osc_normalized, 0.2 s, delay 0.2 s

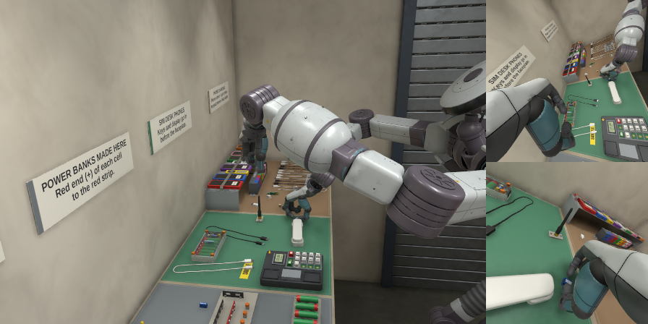R 708 -196 7, -1 0 -100, 86 -52 0, 9, tips 24 37 133, 26 79 135, 8 54 93. L 800 248 383, 0 0 -100, -50 87 0, 10, tips 24 -37 133, 26 -80 136, 9 -55 93. Base. Camera 599 1330 773, 20 -93 -31, -98 -20 -4

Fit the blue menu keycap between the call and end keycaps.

[0.000, 0.000, 0.000, 0.000, 0.000, 0.000, 1.00, 0.000, 0.010, 0.002, 0.006, -0.023, 0.001, 0.000, 0.000, 0.000, 0.000, 0.000, 0.000, 0.000, 0.000, 0.000, 0.83, 0.000, 0.000, 0.000, 0.000, 0.000, 0.000, 0.000, 0.000, 0.000, 0.000, 0.000, 0.000]
